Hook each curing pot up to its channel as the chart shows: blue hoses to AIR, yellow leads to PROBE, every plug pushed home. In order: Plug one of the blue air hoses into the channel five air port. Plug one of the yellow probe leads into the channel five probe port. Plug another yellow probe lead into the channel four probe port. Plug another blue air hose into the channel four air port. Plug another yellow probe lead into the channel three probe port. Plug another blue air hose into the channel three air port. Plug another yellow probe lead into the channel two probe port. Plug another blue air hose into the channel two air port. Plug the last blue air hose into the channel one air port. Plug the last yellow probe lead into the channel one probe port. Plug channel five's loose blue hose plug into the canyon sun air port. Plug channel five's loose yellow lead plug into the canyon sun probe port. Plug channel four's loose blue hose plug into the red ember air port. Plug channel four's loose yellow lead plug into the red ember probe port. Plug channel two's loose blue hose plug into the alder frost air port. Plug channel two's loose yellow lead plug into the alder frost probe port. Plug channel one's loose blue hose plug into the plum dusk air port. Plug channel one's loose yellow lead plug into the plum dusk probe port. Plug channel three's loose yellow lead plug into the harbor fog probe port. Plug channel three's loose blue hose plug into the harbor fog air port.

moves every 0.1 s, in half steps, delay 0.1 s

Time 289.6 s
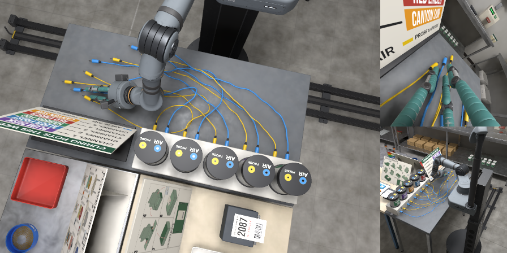C578 R410752336416550522451414513027e481660341

R479492508500484500500
R471492512499480502500
R469498511499480502500
R474504509498482499500
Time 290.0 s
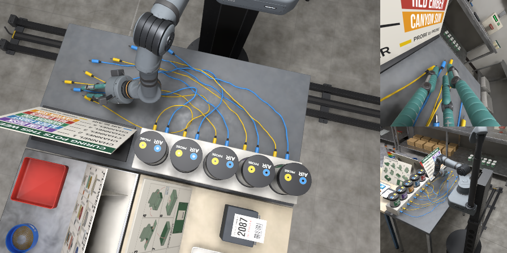C578 R405750338414549511451413507027e476658347

R484508504498488499500
R491508501500494500500
R496506499
hold
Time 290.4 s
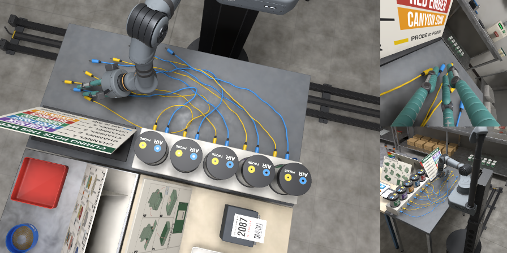C578 R402752339413550505450413503027e474659350

hold
hold
R499500502
R495502503
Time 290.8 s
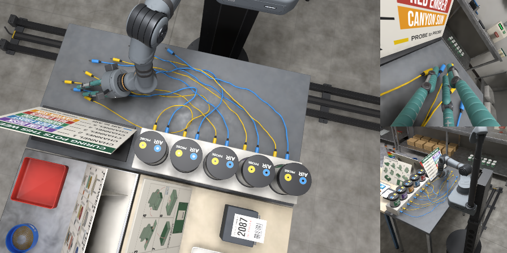C578 R401752339413550505450413503027e474659350

R491504503
R488506505
R491506503
R491504503
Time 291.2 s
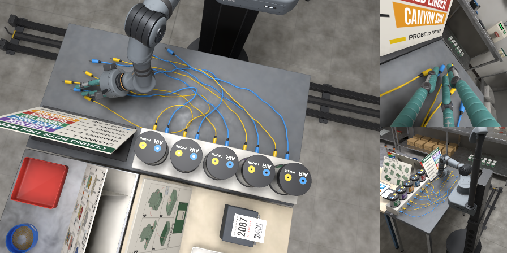C578 R399753340413550505450413503027e473660351

R491504503
R488504505
R489504503
R491504503
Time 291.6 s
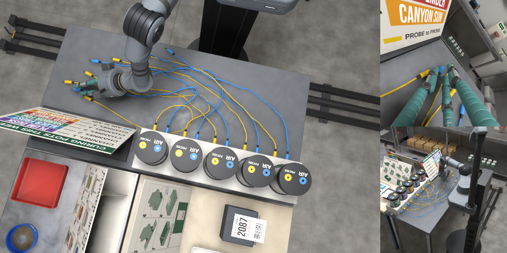C578 R397754341413550505450413503027e471661352

R493504504
R493506504
R493508502501500498500
R496510499
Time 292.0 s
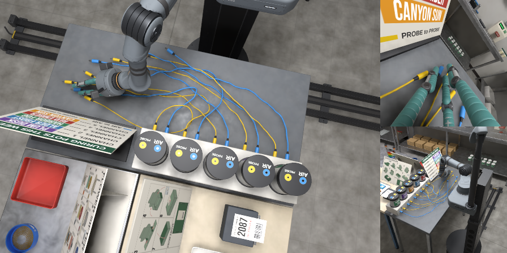C578 R395755341414550505450413503027e470662353

R498508499
R498508499
R498510501
R498510499
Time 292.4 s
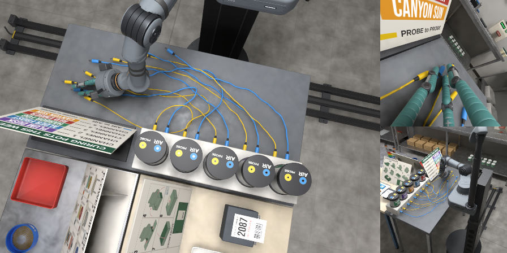C578 R395757341414550505450414503027e469664353

R496508499
R500500500
hold
hold
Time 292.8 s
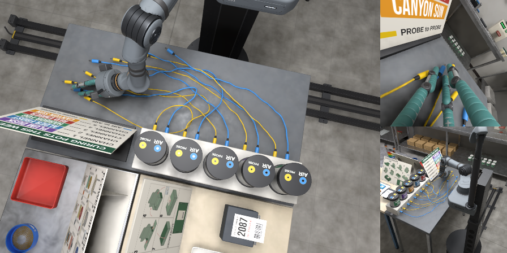C578 R395757341414550505450414503027e469665353

hold
hold
hold
R501502498
